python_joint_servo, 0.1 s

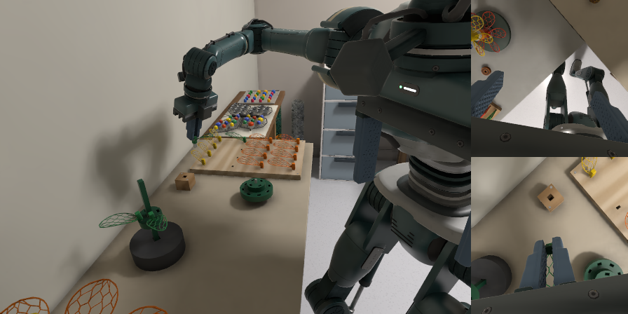R joints 101 71 -103 119 73 -93 -73, 421 -376 199, 17 -31 -94, -87 -49 0, 9. L joints -10 133 32 127 134 -77 48, 312 236 345, 0 0 -100, -1 -100 0, 110. Torso joints 436. Base. Camera 512 404 518, -23 -86 -46, -95 30 -9
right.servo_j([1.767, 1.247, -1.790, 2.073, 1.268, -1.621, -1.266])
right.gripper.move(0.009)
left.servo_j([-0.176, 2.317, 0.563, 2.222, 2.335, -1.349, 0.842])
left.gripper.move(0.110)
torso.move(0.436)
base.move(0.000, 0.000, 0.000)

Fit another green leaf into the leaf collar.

right.servo_j([1.792, 1.175, -1.801, 2.062, 1.275, -1.512, -1.553])
right.gripper.move(0.007)
left.servo_j([-0.177, 2.316, 0.562, 2.222, 2.334, -1.349, 0.842])
